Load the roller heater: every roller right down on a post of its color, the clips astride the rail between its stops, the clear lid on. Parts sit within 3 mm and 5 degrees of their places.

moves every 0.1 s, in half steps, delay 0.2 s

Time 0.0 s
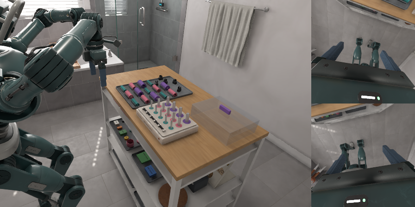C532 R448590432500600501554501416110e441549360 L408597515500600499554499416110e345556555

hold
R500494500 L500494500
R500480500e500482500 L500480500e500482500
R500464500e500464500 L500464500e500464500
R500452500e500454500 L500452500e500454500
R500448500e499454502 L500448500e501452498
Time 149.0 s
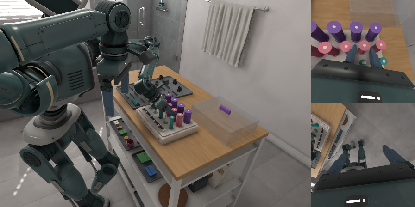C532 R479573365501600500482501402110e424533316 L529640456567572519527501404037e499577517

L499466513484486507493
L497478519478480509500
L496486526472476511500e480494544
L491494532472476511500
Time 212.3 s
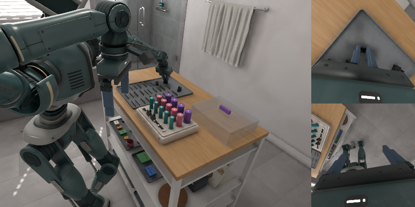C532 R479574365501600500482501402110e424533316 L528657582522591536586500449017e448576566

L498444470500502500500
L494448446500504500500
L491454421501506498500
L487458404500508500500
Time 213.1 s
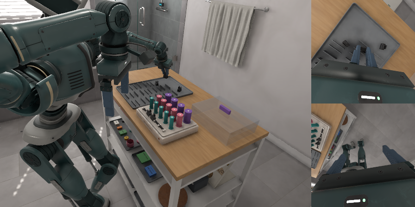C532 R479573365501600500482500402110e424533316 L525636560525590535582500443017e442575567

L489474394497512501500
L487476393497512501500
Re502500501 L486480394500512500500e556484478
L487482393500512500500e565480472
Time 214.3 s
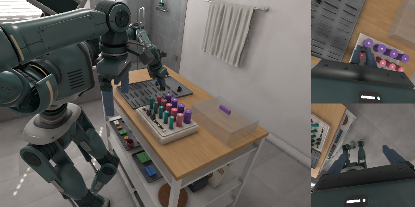C532 R479573365501600500482500402110e424532316 L516624490533590527564500423017e479567548

L487510393500512500500
L488516395500510500500e553504404
L487524400498510499500e543506402
L488530410498510499500e533510414
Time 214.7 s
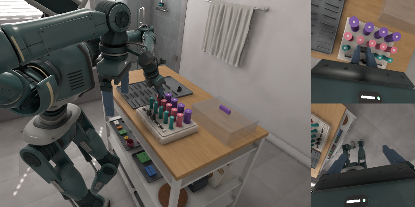C532 R479573365501600500482500402110e424533316 L513625468535590524556501417017e493566529

L492536434
L495540459499504502500
L497536482
L500524496
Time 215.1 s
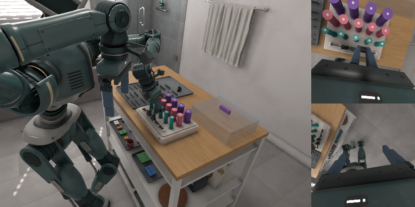C532 R479573365501600500482500402110e424533316 L511631449537590522551500414017e501568510

L500514500
L500508500
L500504500
hold
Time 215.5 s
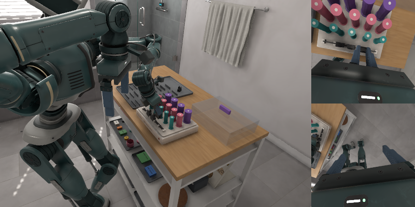C532 R479573365501600500482500402110e424533316 L511637446536591521551500414017e501572507

hold
hold
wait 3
L498516499
L496532500
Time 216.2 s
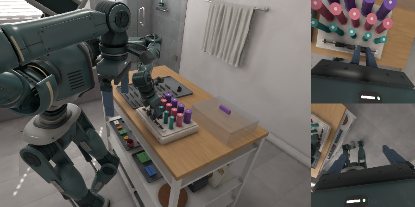C532 R479574365501600500482501402110e424533316 L511637446536591521550500414017e501572507

L496534500498502499500
L498526499
L498524499
L500524500
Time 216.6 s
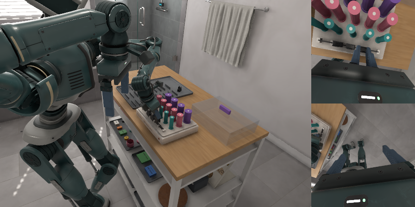C532 R479574365501600500482501402110e424533316 L510643446537591521550500413017e502575507

L500530500
L500536500e500512496
hold
L499522502
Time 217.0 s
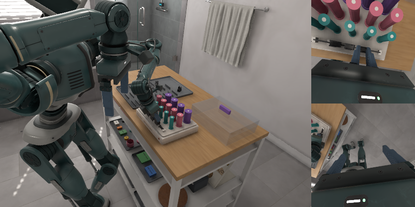C532 R479573365501600500482501402110e424533316 L510647446538590521550499413017e502578506

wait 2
L499510502
L499500502
L499498502
hold
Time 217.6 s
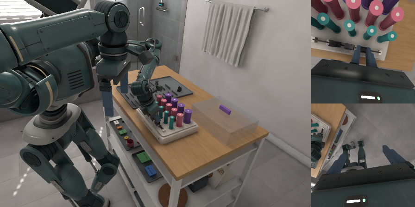C532 R479574365501600500482501402110e424533316 L510647446538590521550499413017e502577506

hold
hold
L499498502502500501510
L497498501502500501509
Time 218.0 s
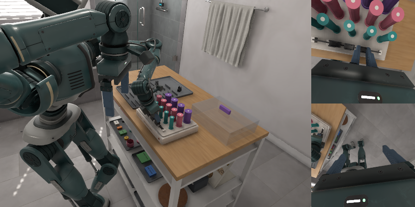C532 R479573365501600500482501402110e424533316 L510647446537591520550499413017e502577506

hold
hold
L502500501
hold
hold
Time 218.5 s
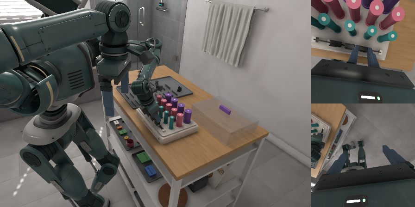C532 R479573365501600500482500402110e424533316 L510647446536591521550500413026e502577506

L500500500
hold
L500498500
L500486500
L500472500
L500458504
L500448512
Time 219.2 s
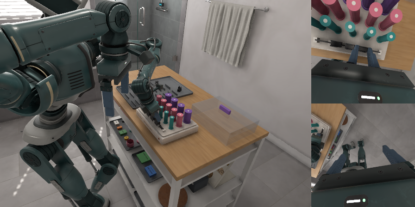C532 R479573365501600500482501402110e424533316 L510645446536591521550500413026e502577506

L499450535
L502458560500500500508e480470565
L502470587500502500500e467474595
L500480602500504500500e452484607
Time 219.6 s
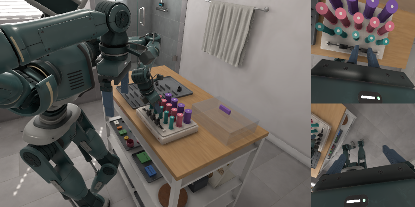C532 R479574365501600501482501402110e424533316 L510635451537591521550500413026e500572511

L498488608500506500500e437494616
L500494606502506501500e427502608
L501500607502504501500e416506603
L501504607500504500500e403510598
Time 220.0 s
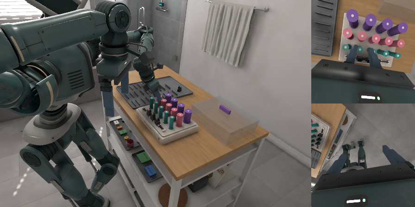C532 R479574365501600500482501402110e424533316 L510630476537591519546500411034e486568540

L501510607500506500500
L501514607502506501500
L501520607502506501500
L498522608
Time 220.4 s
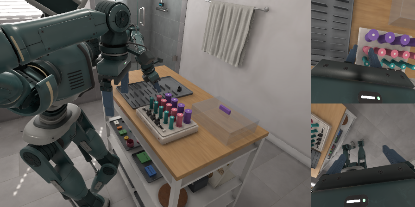C532 R479573365501600500482501402110e424533316 L511632496538591517542499409034e470570555

L500524609501504498500
L501526607502506501500
L501528607502506501500
L500528609500506500500e413514507
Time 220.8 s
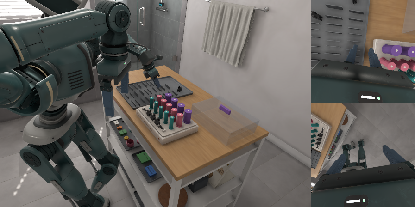C532 R479573365501600500482501402110e424533316 L511637520539591516539499408034e444575567

L500528609500506500500e425514503
L501526604500506500500e441506501
L501526607502506501500e453502499
L501524607502506501500e466504498
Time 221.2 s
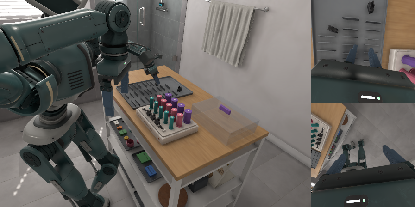C532 R479573365501600500482501402110e424533316 L511643543540591514535499406034e426578569

L501522604e475500498
L499520596501504498500e489500498
L500516571e491502499
L501512543
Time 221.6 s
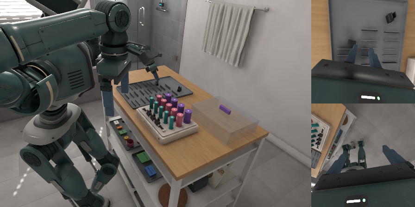C532 R479573365501600500482501402110e424532316 L511648566540591513532500405034e418578569

L502506520
hold
L500500500
hold
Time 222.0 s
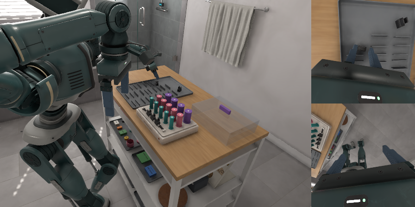C532 R479573365501600500482501402110e424533316 L511650574541590513531500405034e417578569

L500500500
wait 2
L501514498499500502500
L503526499501500503494
L502532501
L502528501500498500500
L500520500
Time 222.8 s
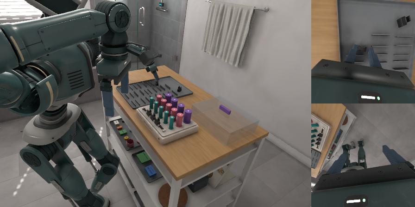C532 R479573365501600500482501402110e424533316 L512653574540591513531500405033e419578569

L500512500
hold
L500502500
hold
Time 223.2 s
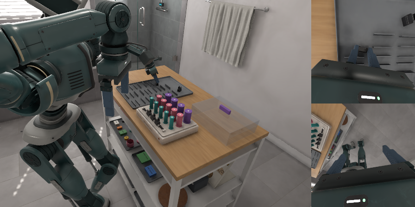C532 R479573365501600500482501402110e424533316 L512657574540591514532500405028e421578569

hold
L500500500500500500472
hold
hold
hold
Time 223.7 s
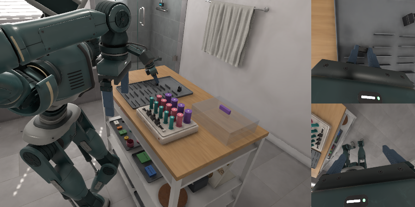C532 R479573365501600500482501402110e424533316 L512658574540591514532500405023e421578569

hold
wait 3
L500486500
L501470498
L500456496
